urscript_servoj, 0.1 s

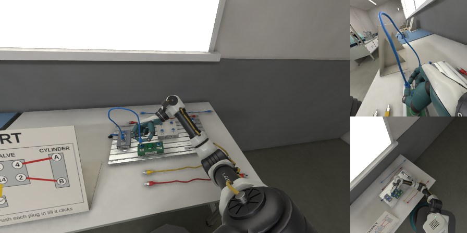R joints 32 35 94 98 -97 6, 473 -214 88, -49 64 -59, 80 60 0, 4, tips 18 33 107, 18 59 109, 6 45 63, -10 42 56, -22 41 51. Torso joints 259. Base. Head -41 36. Camera 112 -62 565, 55 -53 -65, -65 -76 7
servoj([0.5584, 0.6179, 1.6445, 1.7022, -1.6851, 0.1039])
rq_move(245)
set_thumb([0.018, 0.033, 0.107])
set_index([0.018, 0.059, 0.109])
set_middle([0.006, 0.045, 0.063])
set_ring([-0.010, 0.042, 0.056])
set_little([-0.022, 0.041, 0.051])
set_torso([0.259])
set_base([0.000, 0.000, 0.0000])
set_head([-0.7149, 0.6203])

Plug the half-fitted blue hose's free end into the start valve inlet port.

servoj([0.5544, 0.6133, 1.6349, 1.6994, -1.6815, 0.0901])
rq_move(255)
set_thumb([0.020, 0.056, 0.093])
set_index([0.023, 0.038, 0.093])
set_middle([0.006, 0.044, 0.063])
set_ring([-0.010, 0.043, 0.056])
set_little([-0.021, 0.041, 0.051])
